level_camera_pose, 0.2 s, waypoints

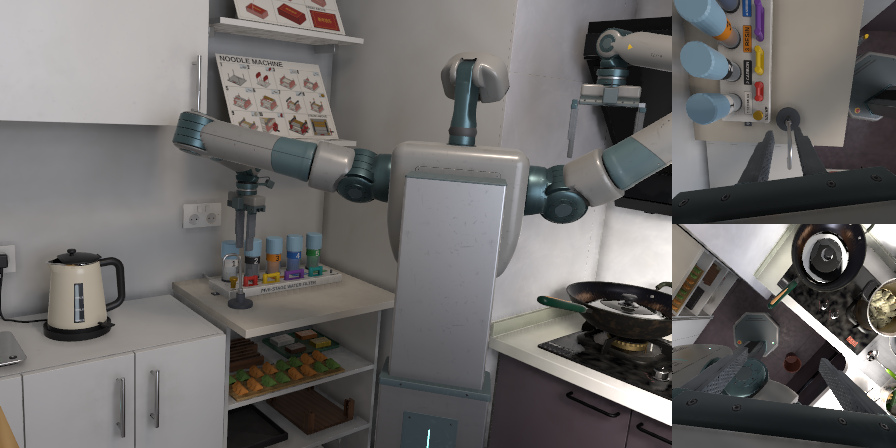R 648 83 1476, 0 100 -1, 94 0 -35, 128. L -260 459 1868, -1 100 1, 75 1 -66, 36. Base. Camera 651, 1 19 98, 100 -6 0
R662521619500600499594500465128 L435615717499600501575501434036 B500500500

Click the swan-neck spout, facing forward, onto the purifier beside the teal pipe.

L432611711500600500561500421036
